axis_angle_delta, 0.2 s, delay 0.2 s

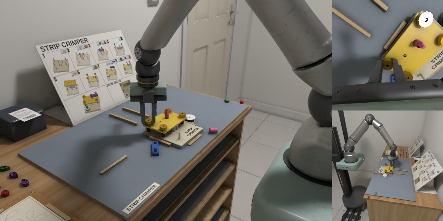R 540 23 64, 1 0 -100, -75 -66 0, 22. Base. Camera 23 670 486, 51 -74 -43, -82 -57 1

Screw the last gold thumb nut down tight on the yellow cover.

position: -0.1 0.2 -0.2; rotation: 0.00 0.00 -1.00 52.1; gripper: 0.1
base: 0.0 0.0 0.0
